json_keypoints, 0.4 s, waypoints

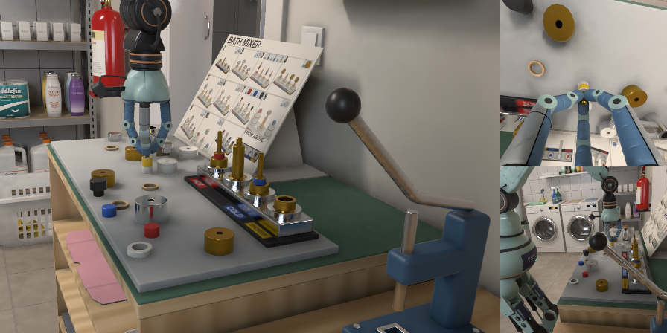R 485 81 65, 1 0 -100, 33 94 0, 3, tips 0 -9 146, 8 4 146, -9 5 146. Base. Camera 239 -889 325, 42 86 -28, 91 -42 5
{"arm": {"points": [484.5, 80.8, 184.6, 481.4, 70.2, 64.6, 488.8, 91.5, 64.7], "thumb": [0.0, -9.0, 145.9], "index": [8.1, 4.4, 146.3], "middle": [-8.5, 4.5, 146.1]}, "base": [0.0, 0.0, 0.000]}

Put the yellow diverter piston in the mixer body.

{"arm": {"points": [497.8, 45.0, 219.2, 495.2, 35.7, 99.2, 501.7, 54.6, 99.3], "thumb": [0.0, 1.8, 139.9], "index": [-5.4, -3.5, 137.9], "middle": [4.3, -3.2, 137.8]}}
